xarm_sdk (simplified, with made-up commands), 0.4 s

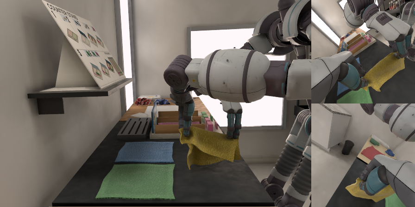R 375 280 138, 0 1 -100, 0 100 1, 1, tips 22 48 151, 29 70 154, 6 69 153. L 553 321 168, 1 0 -100, 1 100 0, 0, tips 22 -43 154, 31 -63 155, 6 -64 155. Base. Camera 597 1208 434, 7 -98 -18, -100 -7 -4
right.set_servo_cartesian([375.3, 279.5, 138.1, 179.3, 0.1, 179.8])
right.set_gripper_position(10)
right.move_thumb(22.3, 47.7, 151.4)
right.move_index(29.0, 70.4, 153.8)
right.move_middle(6.0, 68.6, 153.1)
left.set_servo_cartesian([553.4, 320.8, 167.9, -179.7, 0.5, 179.5])
left.set_gripper_position(0)
left.move_thumb(21.9, -43.3, 154.4)
left.move_index(31.3, -63.3, 155.1)
left.move_middle(5.7, -64.1, 154.6)
base.move(0.0, 0.0, 0.0)

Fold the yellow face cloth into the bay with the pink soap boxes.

right.set_servo_cartesian([370.9, 290.0, 123.3, 179.3, 0.1, 179.8])
right.set_gripper_position(0)
right.move_thumb(23.4, 58.9, 147.8)
right.move_index(29.3, 60.6, 150.3)
right.move_middle(6.3, 65.6, 151.7)
left.set_servo_cartesian([547.0, 347.5, 147.1, -179.7, 0.5, 179.4])
left.move_thumb(23.3, -66.4, 146.5)
left.move_index(29.1, -48.6, 149.6)
left.move_middle(6.6, -58.7, 151.6)
